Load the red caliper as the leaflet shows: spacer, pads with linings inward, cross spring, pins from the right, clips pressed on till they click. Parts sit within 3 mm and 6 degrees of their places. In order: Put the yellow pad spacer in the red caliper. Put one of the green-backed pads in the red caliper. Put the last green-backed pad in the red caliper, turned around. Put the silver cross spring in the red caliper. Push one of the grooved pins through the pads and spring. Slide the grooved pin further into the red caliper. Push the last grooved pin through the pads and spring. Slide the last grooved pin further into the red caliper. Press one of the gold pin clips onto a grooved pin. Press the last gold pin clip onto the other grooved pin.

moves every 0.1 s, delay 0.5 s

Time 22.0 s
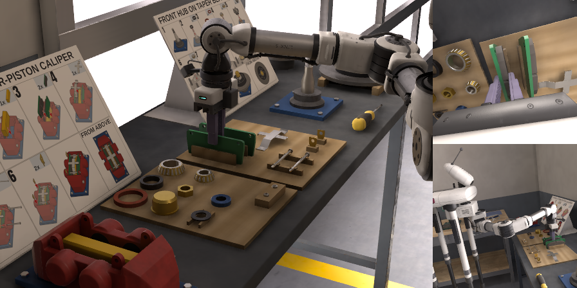C524 R501651604500600500548500588018e590603594

hold
hold
R496490488
R491481475
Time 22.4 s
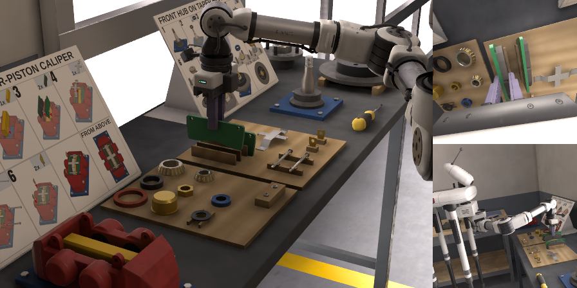C524 R502644604500600500549500587018e590599594

R484475458
R481477448
R478480442
R478483440
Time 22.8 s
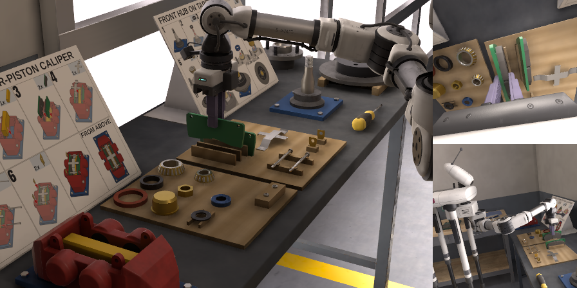C524 R501642602500600500549500587018e589599594

R478485440
R478487440
R478488440
R478489439
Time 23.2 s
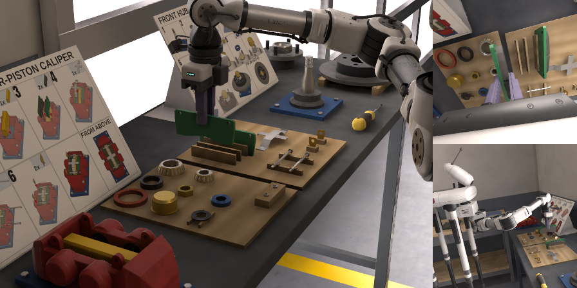C524 R494634584500600501549500587018e582593592

R478490439
R478491439500499500500
R478492439
R478493439
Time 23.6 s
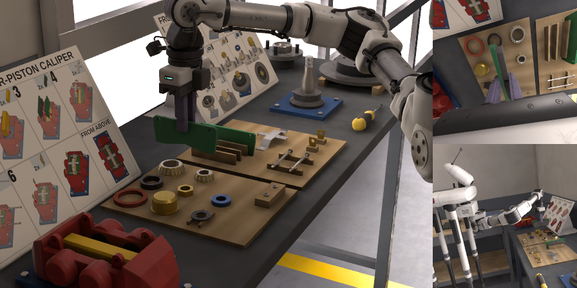C524 R485629560500600501549500587018e568589588

R477494439
R477495439
R478497439
R478498439
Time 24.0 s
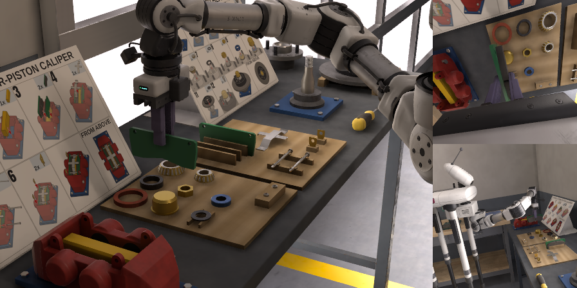C524 R476626536500600501548499588018e552584579

R478500441500500500500
R479502443
R482504451
R485505460
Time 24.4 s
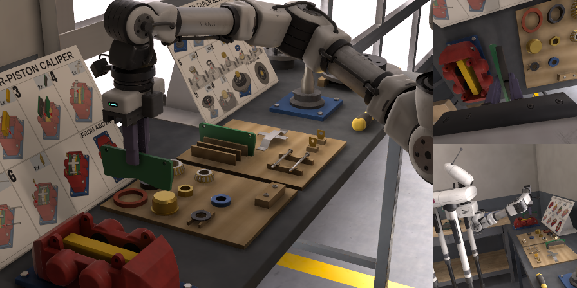C524 R467625511500600501548499588018e536582566

R489506472
R493506482
R497504490
R498502495
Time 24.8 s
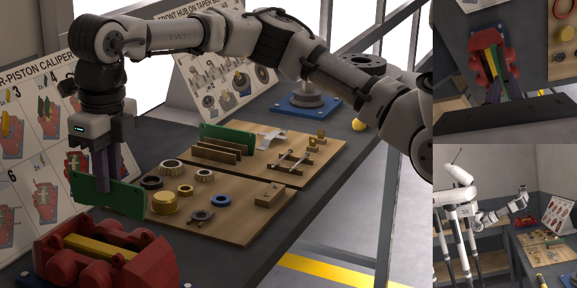C524 R459626489501600501548499588018e522582550

hold
R500500500
hold
hold
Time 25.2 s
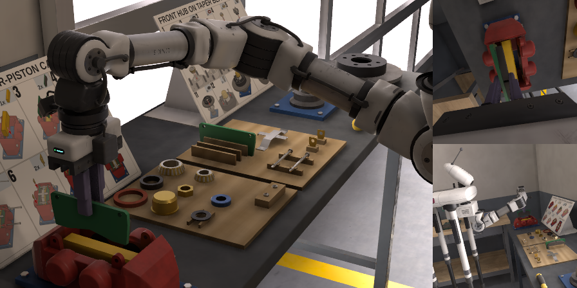C524 R456629480500600501548499588018e518583543

hold
hold
hold
R501498500
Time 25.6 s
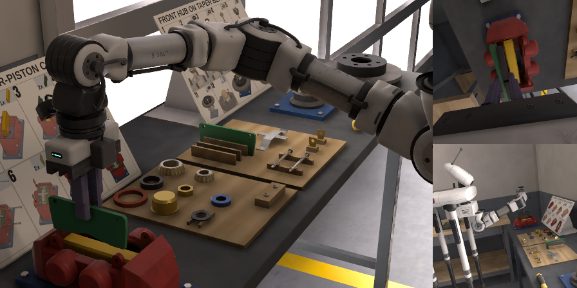C524 R456629480500600501548499588018e518583542

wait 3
R500505501
R500513501
R500520501
R500521500
R500521499
R500520499
R500517500
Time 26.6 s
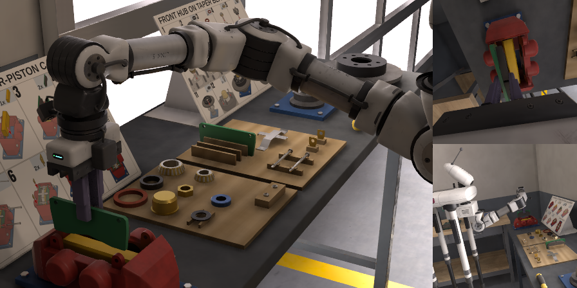C524 R456632480500600501548499588018e518585543

R500512500
R501507500
R501504500
R500501500
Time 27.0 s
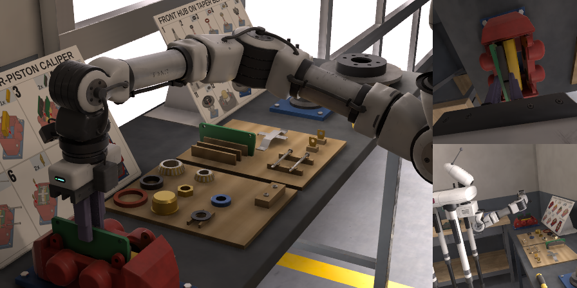C524 R455641480500600501548499588018e517589544

hold
hold
hold
R500500500500500500515
